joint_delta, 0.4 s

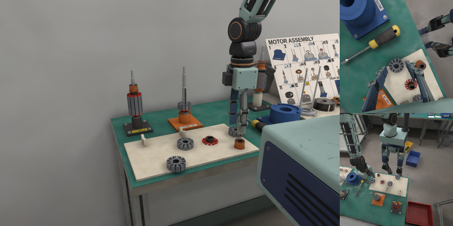R joints 19 49 18 106 -27 30 -66, 507 -44 40, 0 0 -100, -99 14 0, 63. Torso joints 427. Base. Camera -102 312 362, 90 -21 -38, -24 -97 -4

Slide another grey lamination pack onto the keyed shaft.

R492520489495493483507500 B500500500
